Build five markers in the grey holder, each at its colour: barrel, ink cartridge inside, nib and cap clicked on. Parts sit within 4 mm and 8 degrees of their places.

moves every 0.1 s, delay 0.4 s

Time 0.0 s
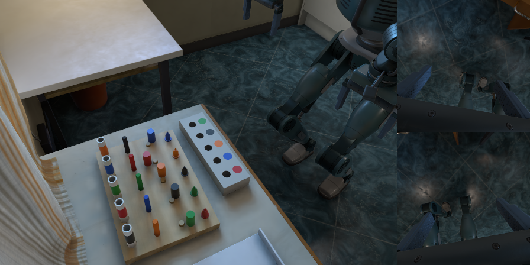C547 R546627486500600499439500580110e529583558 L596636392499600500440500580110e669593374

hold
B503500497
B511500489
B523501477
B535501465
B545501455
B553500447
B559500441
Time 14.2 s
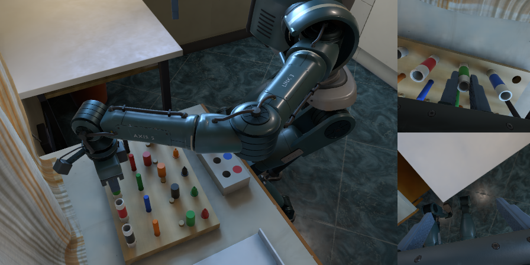C547 R478627512500600500492500600110e504582582 L448660361500600501457499590019e523602350

L511472514e507486496
L520477526
L528484536
L531489540
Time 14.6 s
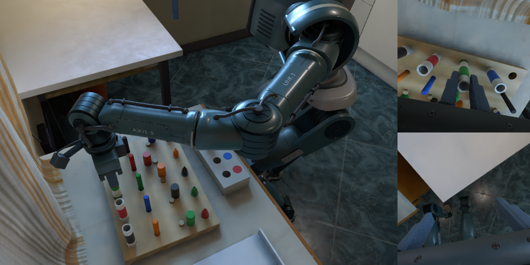C547 R478627512500600500492500600110e504582582 L448652361500600501457499590019e523599350

L533493542
L532495543
L532498543
L533500543
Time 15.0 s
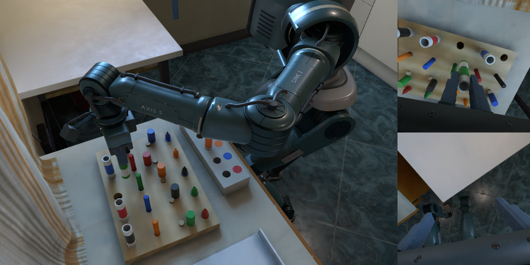C547 R478627512500600500492500600110e504583582 L457643373499600500458499591019e529596347

L533501543
L533503543e495496503
L533506543
L532507541
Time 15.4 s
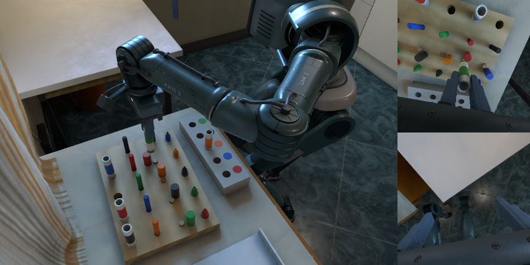C547 R478627512500600500492500600110e504583582 L471642391499600500458500591019e531596345

L527510535
L522512528
L515512519
L508509510500500500500
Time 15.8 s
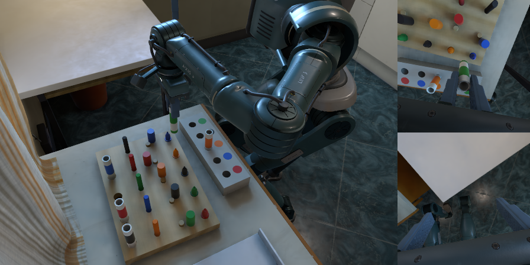C547 R478627512500600500492500600110e504583582 L485643409499600500457500591019e528595348

L503505504
hold
hold
hold
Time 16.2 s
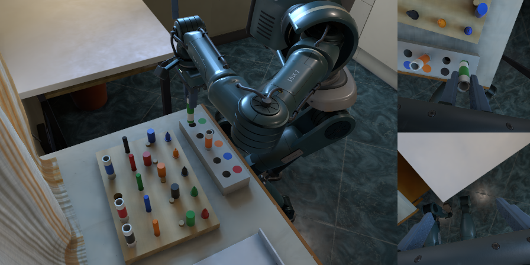C547 R478627512500600500492500600110e504583582 L493648419499600500457500590019e523597350

L499504500
L499508501
L500510501
L500511500
L500515500
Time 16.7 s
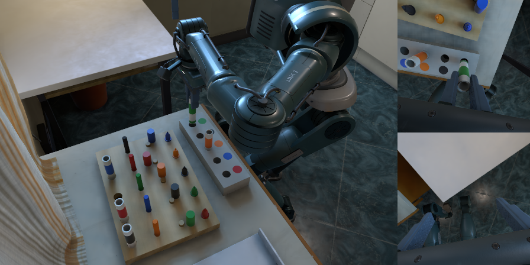C547 R478627512500600500492500600110e504583582 L494649420499600500457500590019e523597350

L500518500
L500515500
L501511500
hold
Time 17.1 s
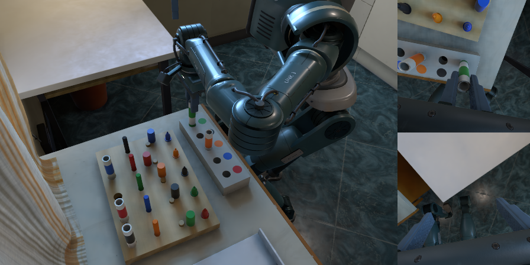C547 R478627512500600500492500600110e504583582 L494655420499600500457500590019e523599350

hold
L500500500
hold
L500500500500500500510
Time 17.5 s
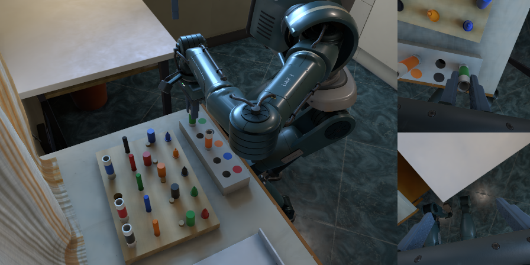C547 R478627512500600500492500600110e504583582 L494659420499600500457500590019e523602350

L500500500500500500509
hold
hold
hold
hold
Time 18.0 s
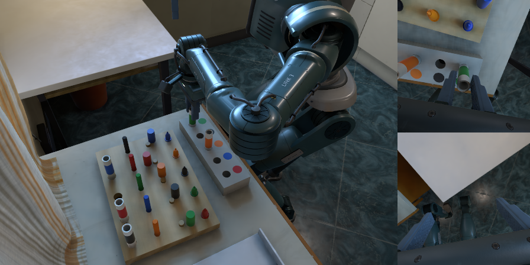C547 R478627512500600500492500600110e504583582 L494659420499600500457500590028e523602350

L500492500
L499483499
L497476498
L493474494500500500504
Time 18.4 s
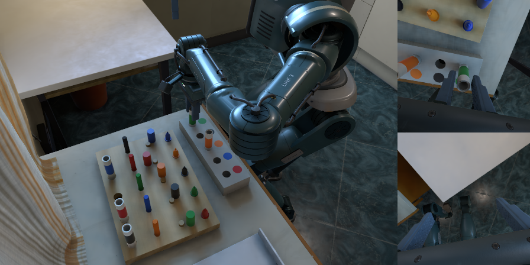C547 R478627512500600500492500600110e504583582 L494659420499600500457500590028e523602350

L481478485
L469484475e506492497
L462489468e506495496
L460493465e504496498
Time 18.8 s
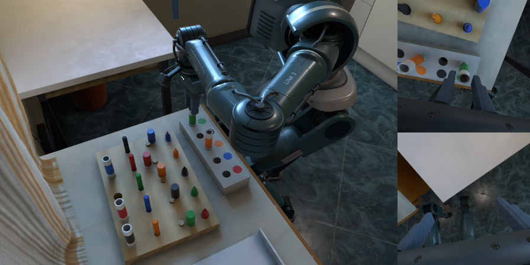C547 R478627512500600500492500600110e504583582 L492650419499600500457500590033e523598350

L458497464
L457498464
L458499465
L459502465
